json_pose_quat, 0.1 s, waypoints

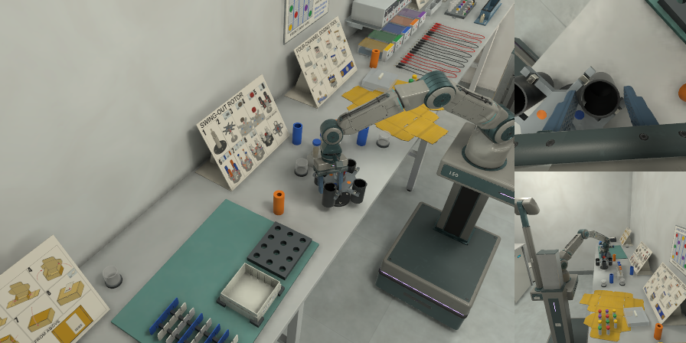R 570 -395 915, 13 17 -98, 78 -63 0, 59. Base. Camera 1639 77 2083, -58 -43 -69, -59 81 -1
{"arm": {"position": [0.570, -0.395, 0.915], "rotation": [0.047, -0.898, -0.428, -0.095], "gripper": 0.059}, "base": [0.000, 0.000, 0.000]}

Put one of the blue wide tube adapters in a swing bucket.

{"arm": {"position": [0.570, -0.395, 0.919], "rotation": [0.046, -0.901, -0.422, -0.094]}}
